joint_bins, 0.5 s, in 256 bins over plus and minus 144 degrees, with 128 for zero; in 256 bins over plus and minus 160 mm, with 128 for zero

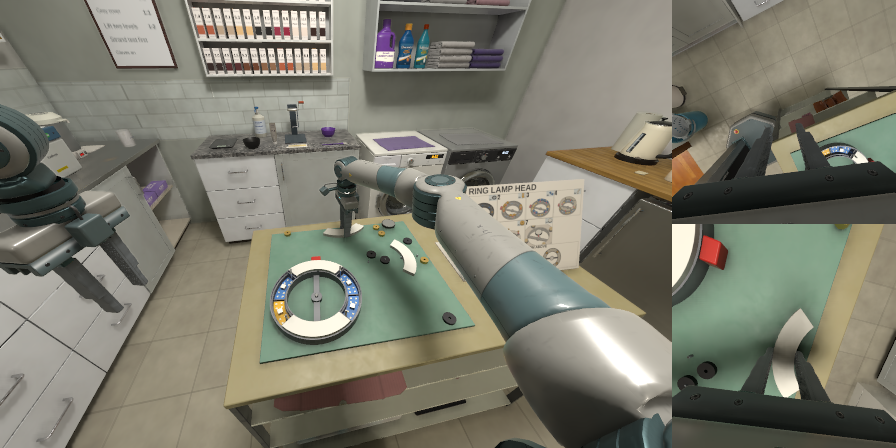R joints 87 18 -97 42 -86 82 -67, 809 -237 868, 0 0 -100, 100 2 0, 39. L joints 116 55 -96 124 -69 95 -41, 471 273 1090, 0 0 -100, 94 -34 0, 44. Torso joints 681. Base. Camera 141 -21 1421, 78 -21 -60, -26 -97 0

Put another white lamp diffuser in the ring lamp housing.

129 128 128 128 128 129 128 69 128 128 128 128 128 128 128 87 128 128 128 128
